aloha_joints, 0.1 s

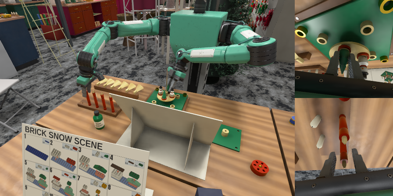R joints 95 35 -104 62 -96 84 -80, 768 -371 108, 8 -24 -97, 95 31 0, 36. L joints 95 22 -108 128 52 -73 92, 469 -3 82, 46 -19 -87, 39 92 1, 21. Torso joints 520. Base. Camera 1243 337 606, -69 -44 -57, -52 85 -3
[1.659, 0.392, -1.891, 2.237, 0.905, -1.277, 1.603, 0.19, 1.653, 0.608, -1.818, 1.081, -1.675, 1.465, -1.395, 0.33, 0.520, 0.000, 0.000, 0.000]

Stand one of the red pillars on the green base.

[1.657, 0.387, -1.888, 2.236, 0.907, -1.289, 1.618, 0.30, 1.653, 0.605, -1.822, 1.080, -1.679, 1.467, -1.393, 0.00, 0.520, 0.000, 0.000, 0.000]
